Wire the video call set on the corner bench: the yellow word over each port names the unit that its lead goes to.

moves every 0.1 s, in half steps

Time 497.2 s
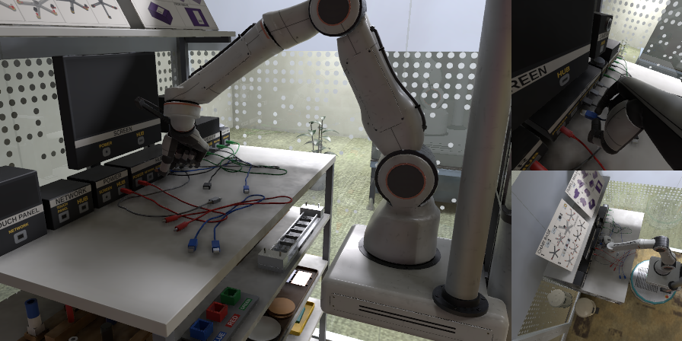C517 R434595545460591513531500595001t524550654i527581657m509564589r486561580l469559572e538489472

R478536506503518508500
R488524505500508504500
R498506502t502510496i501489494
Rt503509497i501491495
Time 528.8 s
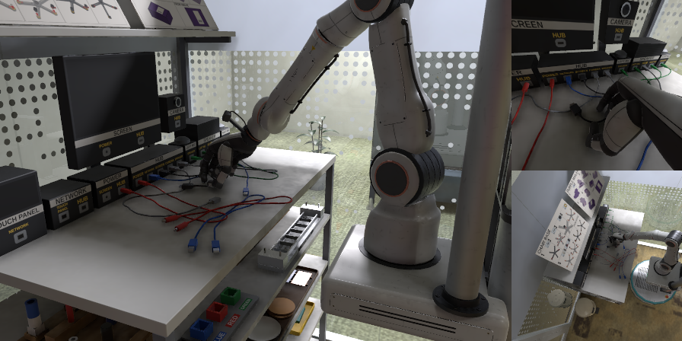C517 R462604544457587477453500588014t525542655i524592657m509561605r486557594l469555585e561482474

R496500494498516504500
R495498492498514504500
R496498494498514504500
R496498494500514504500
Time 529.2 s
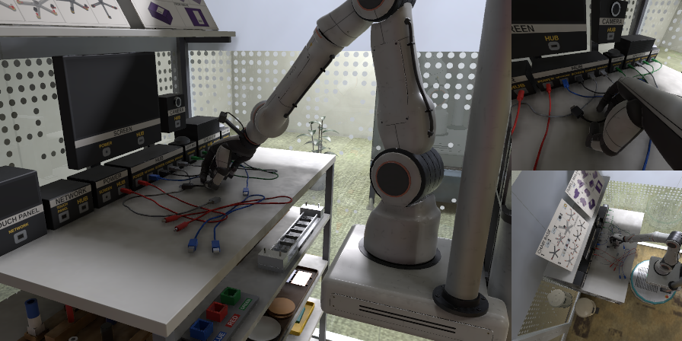C517 R460603543451585482465500594014t525542655i524592657m509561605r486557594l469555585e562481472

R498500494498512502500
R498500494498512504500
R496498494498510504500
hold
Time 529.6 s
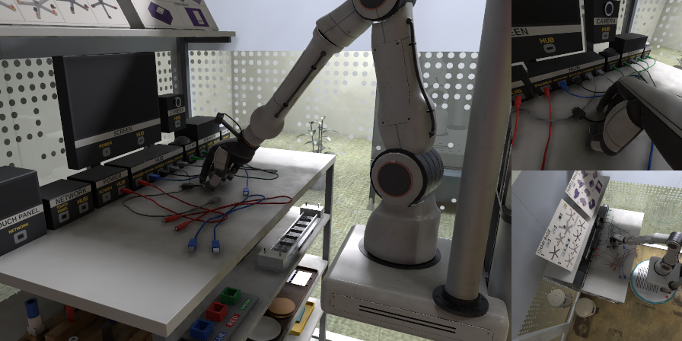C517 R460604542448584485472500596014t525542655i524592657m509561605r486557594l469555585e562481471

hold
R502500500500502500500
hold
hold
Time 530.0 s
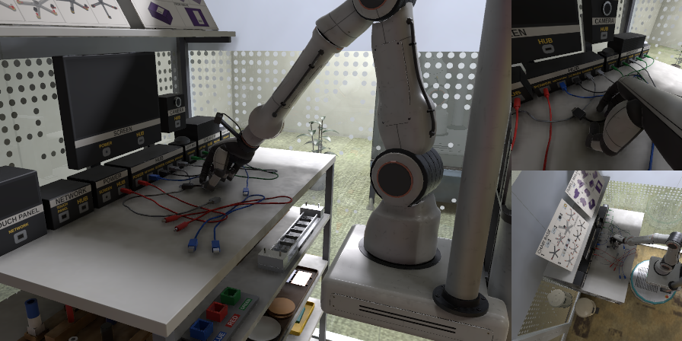C517 R459604542447584486475501597014t525542655i524592657m509561605r486557594l469555585e562481471

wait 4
R500500500
hold
hold
hold
